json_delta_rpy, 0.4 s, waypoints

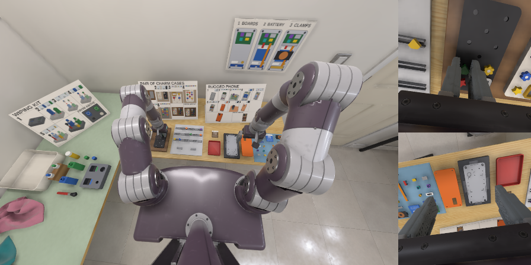R 336 -241 1050, 0 0 -100, 0 100 0, 94. L 448 293 850, 0 0 -100, 1 100 0, 17. Base. Camera 8 4 1709, 48 3 -88, 6 -100 0

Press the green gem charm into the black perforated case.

{"right": {"position": {"x": -0.4, "y": -0.2, "z": 0.1}}, "left": {"position": {"x": -1.0, "y": -0.1, "z": -13.8}, "rotation": {"roll": 0.0, "pitch": 0.1, "yaw": 0.5}, "grip": 0.00}}
